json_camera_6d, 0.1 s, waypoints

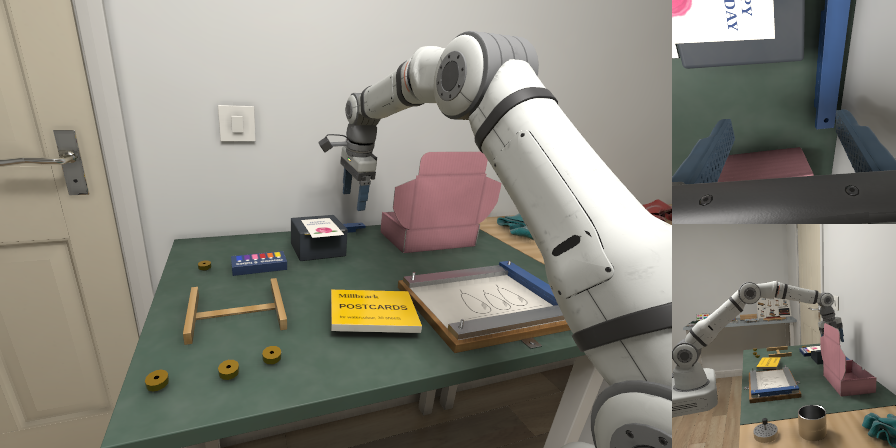R 46 -69 886, -8 85 52, -36 -51 78, 84. Camera 376, 4 -93 -35
{"arm": {"position": [0.046, -0.069, 0.886], "rotation": [-0.930, 0.129, -0.345, -0.360, -0.513, 0.779], "gripper": 0.084}}

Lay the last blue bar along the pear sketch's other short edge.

{"arm": {"position": [0.028, -0.046, 0.922], "rotation": [-0.934, 0.121, -0.336, -0.348, -0.516, 0.782], "gripper": 0.084}}
